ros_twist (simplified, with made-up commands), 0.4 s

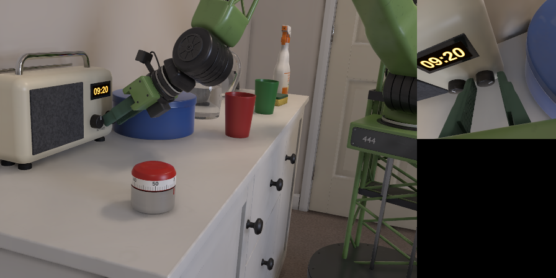R 841 -396 48, 30 -74 -60, -95 -28 -12, 35. Camera 1392 286 255, -76 -59 -26, -62 78 6

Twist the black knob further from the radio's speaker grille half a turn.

twist: {linear: {x: -0.004, y: 0.009, z: 0.008}, angular: {x: -0.03, y: 0.12, z: 0.01}}
gripper: {position: 0.042}
